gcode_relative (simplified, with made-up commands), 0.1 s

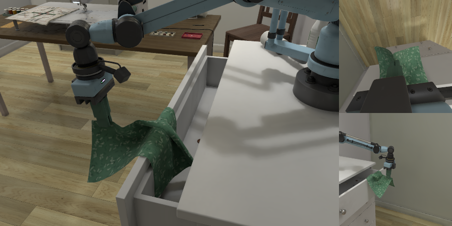R 469 -312 934, -5 8 -100, -84 -55 0, 2. Camera 707 226 1332, -53 -64 -56, -76 65 -3

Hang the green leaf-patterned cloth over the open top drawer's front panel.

G91 G1 X-3.2 Y4.9 Z-15.4 A0.4 B0.6 C0.0 S0.0
